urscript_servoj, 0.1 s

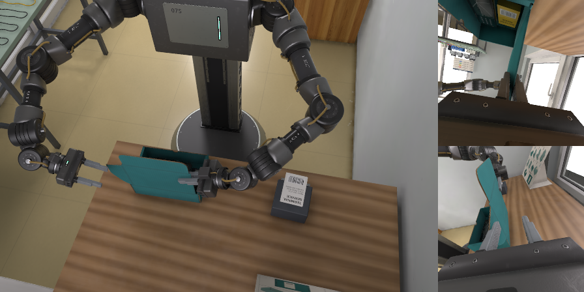R joints 82 39 -95 59 -35 62 46, 651 -210 208, -1 94 -34, 100 1 0, 46. L joints 73 34 -87 82 -26 34 59, 600 44 183, 0 -94 -34, 100 0 0, 8. Torso joints 704. Base. Camera 1086 312 1239, -50 -14 -85, -20 98 -5
servoj([1.4347, 0.6797, -1.6632, 1.0321, -0.6173, 1.0862, 0.8063]) # right
rq_move(147) # right
servoj([1.2808, 0.5882, -1.5168, 1.4272, -0.4573, 0.5851, 1.0258]) # left
rq_move(237) # left
set_torso([0.704])
set_base([0.000, 0.000, 0.0000])

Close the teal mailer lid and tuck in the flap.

servoj([1.3920, 0.6636, -1.6705, 1.0039, -0.5953, 1.0853, 0.7805]) # right
servoj([1.2800, 0.5899, -1.5162, 1.4320, -0.4558, 0.5770, 1.0268]) # left
rq_move(255) # left
set_base([0.000, 0.000, -0.0001])
